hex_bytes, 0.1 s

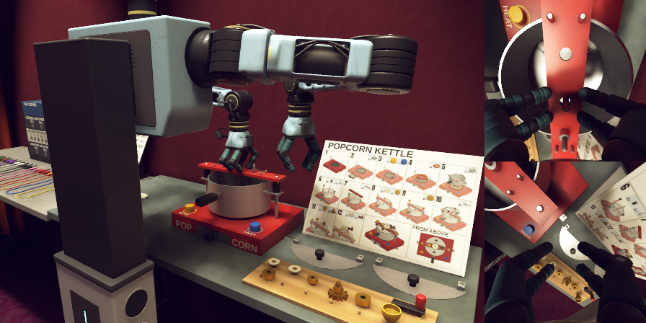R 149 249 927, 0 100 0, 99 0 17, 34, tips 19 -25 131, 19 25 131, -19 25 131, -19 -25 131. L -12 308 1065, 0 100 -1, 58 0 82, 30, tips 19 23 109, 19 -23 110, -19 -23 110, -19 23 110. Base. Camera 1301, 0 25 97, 100 1 0

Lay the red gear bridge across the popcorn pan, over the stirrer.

800800800800800800B288008008008008008008008008008008008007FE80181A800800800DD0800800800800800800800800800800800800800800800
